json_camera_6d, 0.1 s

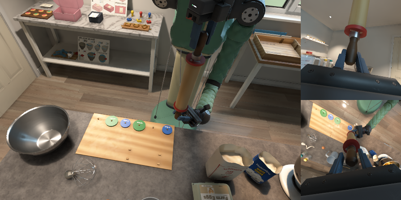R 145 -171 504, -5 65 76, 85 -37 38, 42. L 125 68 779, -72 -9 -69, -46 -69 57, 28. Camera 824, 5 -66 -75
{"right": {"position": [0.145, -0.171, 0.504], "rotation": [-0.525, -0.662, 0.535, 0.850, -0.368, 0.378], "gripper": 0.042}, "left": {"position": [0.125, 0.068, 0.779], "rotation": [0.524, -0.722, -0.451, -0.457, -0.686, 0.566], "gripper": 0.028}}

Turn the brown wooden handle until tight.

{"right": {"position": [0.145, -0.171, 0.504], "rotation": [-0.607, -0.623, 0.493, 0.793, -0.432, 0.430], "gripper": 0.042}, "left": {"position": [0.125, 0.068, 0.778], "rotation": [0.527, -0.722, -0.449, -0.457, -0.686, 0.566], "gripper": 0.000}}
